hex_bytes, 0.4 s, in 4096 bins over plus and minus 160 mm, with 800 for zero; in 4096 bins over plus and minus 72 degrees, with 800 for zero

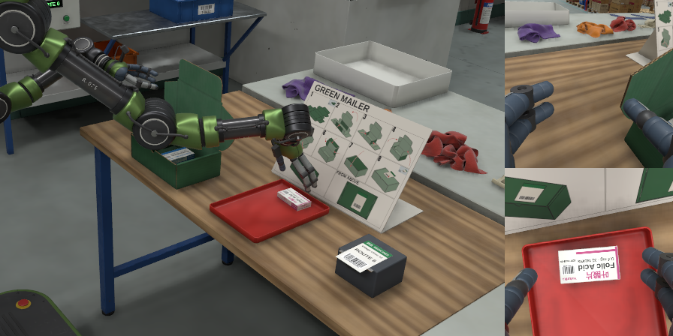R 181 879 1655, 31 92 23, 59 0 -80, 105, tips 0 -62 145, 12 60 147, -12 60 147. L -264 787 2061, 94 31 16, 17 0 -99, 70, tips 0 44 145, 12 -43 146, -12 -43 146. Base. Camera 1748, 3 46 89, 100 -7 0

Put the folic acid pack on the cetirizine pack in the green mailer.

7FB7FC8018037FD8012B380080080080080080080080080080080080080080080071B800800800800800800800800800800800800
